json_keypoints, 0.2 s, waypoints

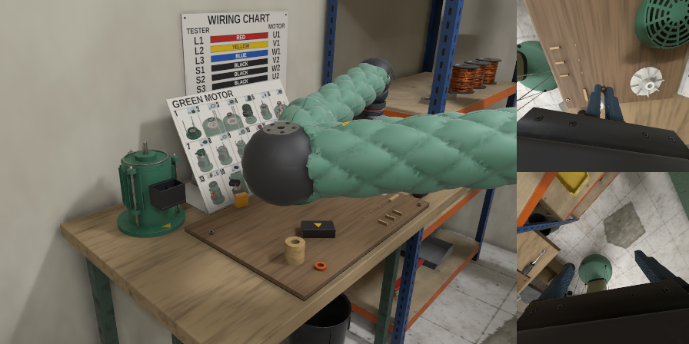R 686 -276 1133, 0 0 -100, 0 -100 0, 110. L 572 416 922, 0 -1 -100, 99 16 0, 9. Base. Camera -302 958 1296, 89 -27 -38, -29 -96 0
{"right": {"points": [685.9, -276.2, 1253.3, 685.7, -211.4, 1133.3, 685.7, -341.4, 1133.4]}, "left": {"points": [572.0, 416.4, 1042.2, 585.9, 418.0, 922.1, 557.3, 413.5, 922.3]}, "base": [0.0, 0.0, 0.000]}

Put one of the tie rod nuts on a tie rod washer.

{"right": {"points": [685.7, -276.3, 1253.3, 685.6, -211.5, 1133.3, 685.6, -341.5, 1133.4]}, "left": {"points": [580.4, 473.8, 1052.6, 590.0, 475.9, 932.6, 570.4, 472.0, 932.6]}}
